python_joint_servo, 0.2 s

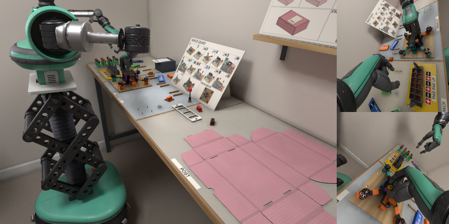R joints 91 32 -101 108 108 -40 -37, 362 74 92, -1 12 -99, -17 98 12, 20, tips 15 29 124, 24 64 125, 6 64 126, -10 40 66, -22 39 60. L joints 71 102 -67 118 117 -58 -40, 384 353 185, 1 0 -100, -64 77 -1, 21, tips 15 -22 125, 15 -72 125, 6 -44 75, -10 -40 66, -21 -39 60. Torso joints 292. Base. Camera 2 -1163 494, 40 79 -47, 89 -46 -1
right.servo_j([1.591, 0.565, -1.770, 1.885, 1.882, -0.691, -0.645])
right.gripper.move(0.020)
right.move_thumb(0.015, 0.029, 0.124)
right.move_index(0.024, 0.064, 0.125)
right.move_middle(0.006, 0.064, 0.126)
right.move_ring(-0.010, 0.040, 0.066)
right.move_little(-0.022, 0.039, 0.060)
left.servo_j([1.245, 1.777, -1.166, 2.061, 2.049, -1.013, -0.707])
left.gripper.move(0.021)
left.move_thumb(0.015, -0.022, 0.125)
left.move_index(0.015, -0.072, 0.125)
left.move_middle(0.006, -0.044, 0.075)
left.move_ring(-0.010, -0.040, 0.066)
left.move_little(-0.021, -0.039, 0.060)
torso.move(0.292)
base.move(0.000, 0.000, 0.000)

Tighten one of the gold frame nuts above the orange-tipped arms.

right.servo_j([1.591, 0.567, -1.771, 1.888, 1.881, -0.690, -0.644])
right.gripper.move(0.018)
right.move_thumb(0.015, 0.031, 0.124)
right.move_index(0.024, 0.063, 0.125)
right.move_middle(0.006, 0.063, 0.126)
right.move_ring(-0.010, 0.040, 0.065)
left.servo_j([1.245, 1.777, -1.166, 2.061, 2.048, -1.013, -0.706])
left.move_thumb(0.016, -0.022, 0.125)
left.move_middle(0.005, -0.044, 0.075)
left.move_ring(-0.010, -0.040, 0.067)
